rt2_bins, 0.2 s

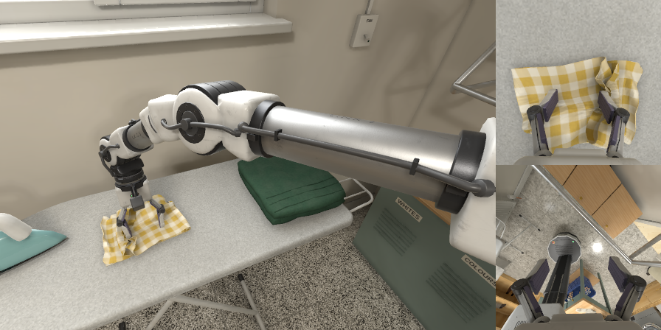R 564 -248 1330, 0 0 -100, 0 -100 0, 96. L 176 819 893, -22 -23 -95, -73 69 1, 72. Camera -125 451 1461, 72 24 -64, 35 -94 4

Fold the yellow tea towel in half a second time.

0 128 128 128 128 128 128 0 128 128 128 128 128 128 66
